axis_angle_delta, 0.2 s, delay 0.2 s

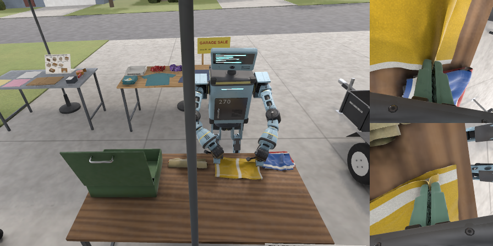R 429 -132 41, -53 5 -85, -85 7 53, 2. L 470 165 51, -52 6 -85, -85 9 52, 2. Base. Camera 1723 -274 1265, -83 -6 -56, -4 100 -5

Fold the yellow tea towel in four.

right position: 0.0 0.0 -0.2; rotation: 0.69 0.72 0.11 0.1; gripper: 0.0
left position: 0.0 0.0 -0.3; rotation: 0.26 -0.97 0.04 0.2; gripper: 0.0
